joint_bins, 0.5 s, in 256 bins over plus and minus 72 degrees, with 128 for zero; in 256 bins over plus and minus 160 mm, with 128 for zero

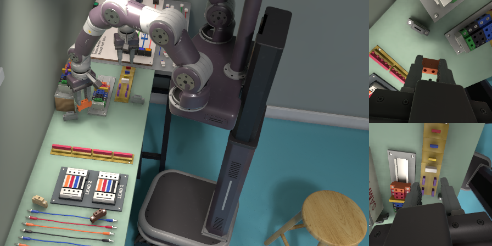R joints -7 29 40 95 1 15 66, 405 -143 134, 1 1 -100, -87 -50 -1, 37. L joints -8 38 39 77 0 27 -26, 471 130 127, 0 0 -100, -57 -82 0, 29. Torso joints 803. Base. Camera -127 1296 1378, 12 -69 -72, -95 -28 11

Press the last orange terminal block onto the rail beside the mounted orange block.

147 119 139 143 136 111 83 101 98 144 118 110 128 140 110 0 128 128 128 128
